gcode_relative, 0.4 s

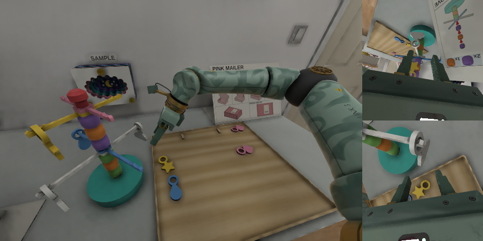R 568 -116 109, 12 53 -84, 88 -45 -16, 55. L 456 241 235, 22 -60 -77, 94 34 0, 40. Base. Head -27 34. Camera 236 -41 399, 73 -38 -57, -46 -89 0

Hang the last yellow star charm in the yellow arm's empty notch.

T1 G91 G1 X-14.1 Y-3.1 Z-9.9 A-8.0 B4.6 C-14.6 S55.0
